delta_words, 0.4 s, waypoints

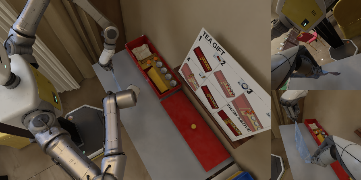R -95 885 330, -25 96 -10, 43 20 88, 0, tips 17 41 135, 19 54 135, 7 48 68, -11 47 60. L -207 885 529, 20 98 -8, 64 -7 77, 0, tips 17 -44 135, 18 -58 136, 7 -49 68, -11 -47 61. Base. Camera 1169, -6 92 39, 100 6 0

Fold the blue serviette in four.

R right 0t503525490i502479490m500500500r500500500 L right 0t503479491i504524490m500500500r500500500 B500500500
